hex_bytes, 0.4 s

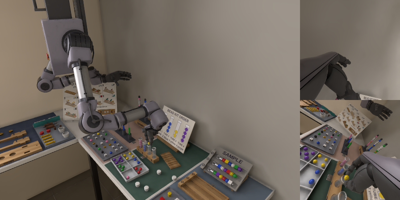R -24 697 989, 0 100 0, -38 0 92, 4, tips 14 33 124, 21 58 125, 5 45 63, -12 43 56, -28 40 51. L -196 456 1386, 75 22 -62, -65 37 -66, 96, tips 15 12 123, 26 -105 124, 5 -106 125, -16 -106 121, -40 -102 103. Base. Camera 1560, -1 41 91, 100 3 0

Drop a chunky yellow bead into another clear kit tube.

800800800800800800F207EB78682080C86D824800800800800800800800800800800800800800800800000800800800800800800800800800800800800800800800800800800
